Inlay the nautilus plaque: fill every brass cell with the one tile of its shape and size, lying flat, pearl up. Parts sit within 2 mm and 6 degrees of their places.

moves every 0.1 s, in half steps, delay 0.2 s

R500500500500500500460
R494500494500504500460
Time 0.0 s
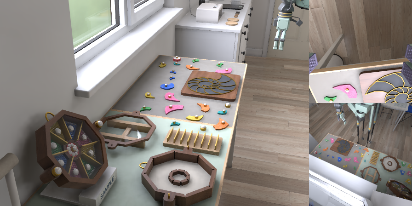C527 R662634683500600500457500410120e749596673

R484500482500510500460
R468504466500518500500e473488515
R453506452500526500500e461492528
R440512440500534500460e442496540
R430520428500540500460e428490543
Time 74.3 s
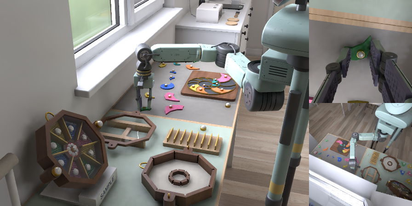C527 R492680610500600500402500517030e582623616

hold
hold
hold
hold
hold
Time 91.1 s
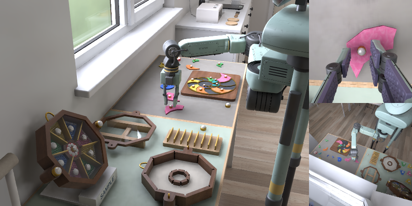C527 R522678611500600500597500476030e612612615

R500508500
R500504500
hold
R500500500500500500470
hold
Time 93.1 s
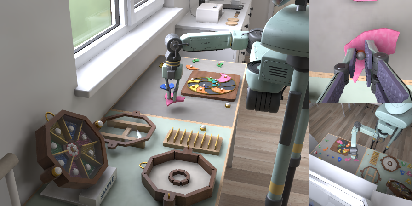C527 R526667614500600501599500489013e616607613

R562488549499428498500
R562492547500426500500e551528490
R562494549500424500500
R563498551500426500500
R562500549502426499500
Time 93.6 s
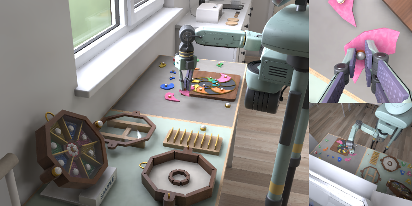C527 R544663628500600500581501558013e631613610

R564502548502424499500
R564500548501424497500
R562500549499426498500e534502482
R560500548500428500500e535486478
R562498549500426500500e535492478
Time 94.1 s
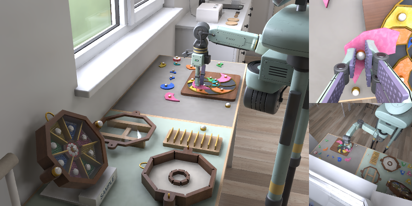C527 R559663640500600500533500594013e641617606

R564498548500424500500
R562500549500426500500
R562500549502426499500
R562500549502426499500
R560500548502426499500e515480487
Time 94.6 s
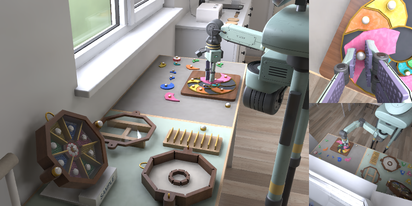C527 R576663653500600500466500594013e649618601

R562502549500426500500e513476487
R562504547502426499500e510496492
R562510547502426499500
R562514547502428499500
R554518541500436500500
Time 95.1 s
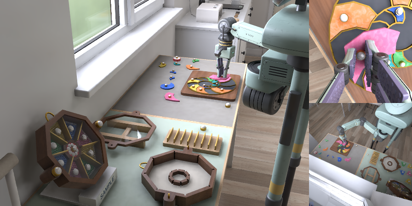C527 R593664665500600500415500552013e652617599

R543520534500446500500
R529522524502464499500
R517522513502478499500
R508514506
R503504501499496498500
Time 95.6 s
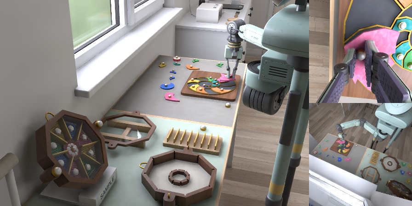C527 R603670673500600500401500513013e653621599

hold
R498500501500500500500
hold
R500506500
R501512502
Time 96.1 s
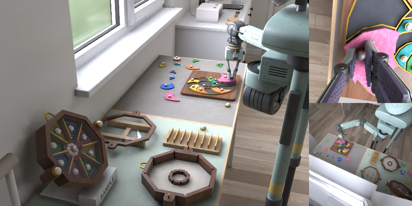C527 R603671674500600500401500511013e653621599

R501516502
R500516500
R499514498
R500512500
R500510500
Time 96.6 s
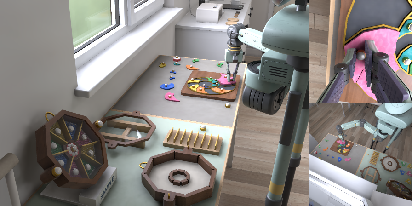C527 R603675674500600500401500511013e653623599

R500510500
hold
hold
R500502500500500500510
R500502500500500500506
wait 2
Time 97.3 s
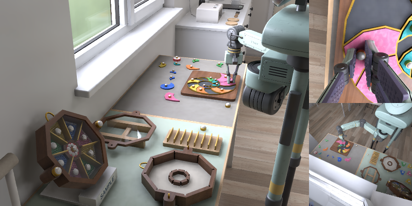C527 R603676674500600500401500511013e653624599

hold
hold
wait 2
R500484500
R497468497500500500511
R483456480
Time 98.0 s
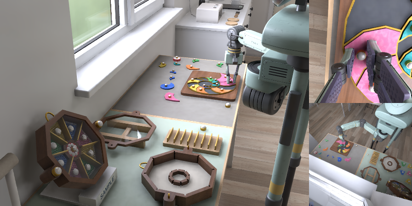C527 R603675674500600500401500511019e653623599

R465460459500504500500
R447468433500506500500
R435480416500508500500
R428490408498510501500
R425496407498510501500
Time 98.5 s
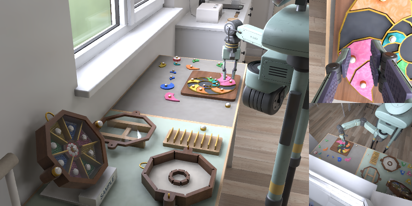C527 R595666663500600501401500514030e655618597

R425498405498508501500
R425498407498508501500
R423500405498510501500
R425502407498510501500
R425502405498508501500
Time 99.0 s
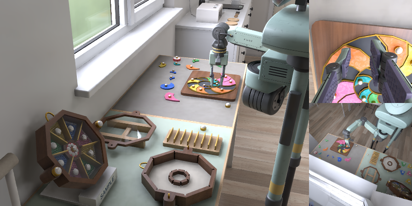C527 R573665636501600501403500523030e654616598

R422500403498508501500
R425500407499508503500
R428500408499508503500
R436500420498508501500
R447502435498508501500
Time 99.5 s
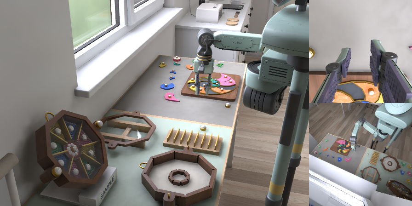C527 R553666611500600501405500531030e643612604

R462502454
R473502469
R486502483
R496500495500502500500
hold
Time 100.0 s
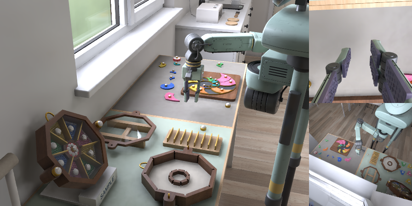C527 R543666599500600500406500534030e633609608

hold
hold
B501496498
B503490495
B506484492
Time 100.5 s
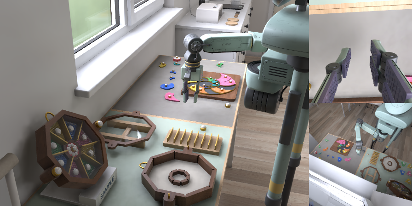C527 R544666600500600500406500535030e634609609

R501502502 B508477489
B510471486
B511466484
B512463482
B513460481
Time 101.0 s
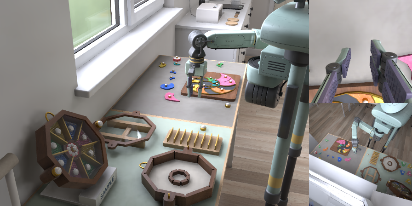C527 R552666617500600500408500539030e642609622

B513459480
B513459480
B513460480
B513462481
B512466483
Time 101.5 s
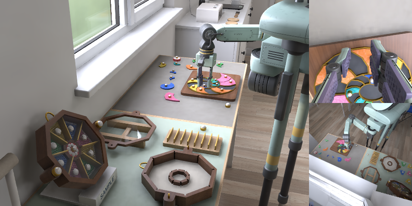C527 R569666649500600500411500546030e657609644

B510470485
B508475488
B506480491
B504487494
B502494497
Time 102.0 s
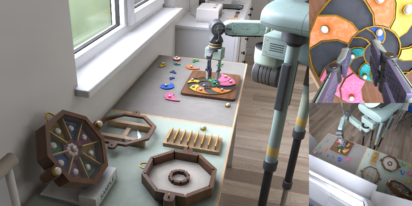C527 R579666665500600500414500550030e669609659

B502497498
B505492495
B509484491
B514476487
B517471485
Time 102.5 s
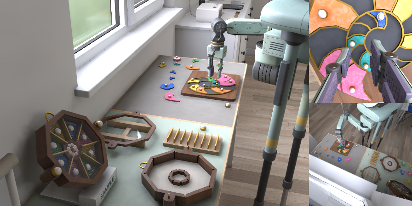C527 R582666672500600500415500552030e672609664

B519466482
B521462480
B523459478
B523458478
B522460479
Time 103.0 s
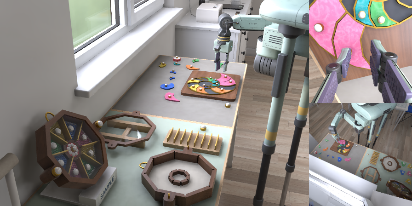C527 R596666697500600500418500558030e685609683

B521461479
B520465481
B517469484
B514476487
B510482490
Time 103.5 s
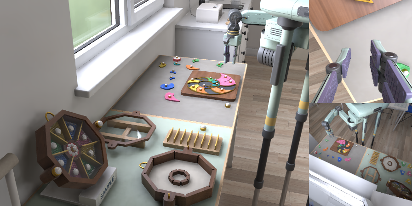C527 R614666726500600500423500564030e700609703

B506489494
B503495497
B504495497
B509489493
B516481488
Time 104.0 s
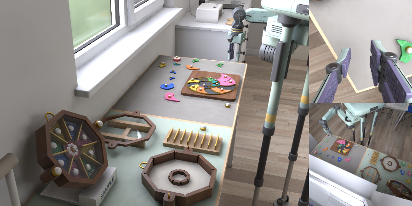C527 R618666732500600500424500565030e705609709

B522473484
B527467481
B529463479
B532460477
B532460476
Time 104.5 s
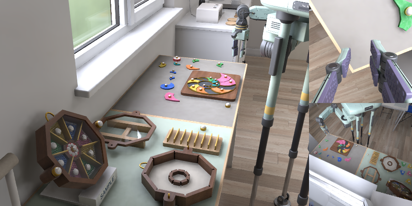C527 R631666753500600500428500570030e716609725

B532460476
B529463478
B526467481
B522473484
B517479488
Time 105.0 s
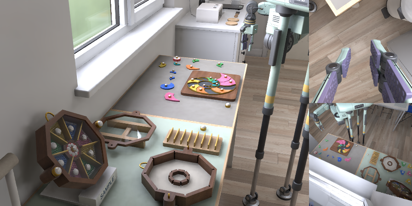C527 R650666782500600500434500575030e733609747

B511487492
hold
hold
hold
hold
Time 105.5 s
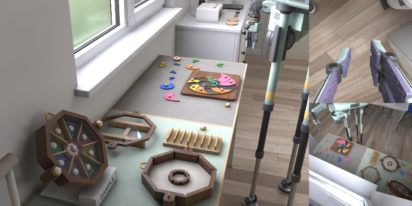C527 R656666790500600500436500577030e739609753

hold
hold
R485498492500502500500
R467498483500504500500
R446498471500504500500
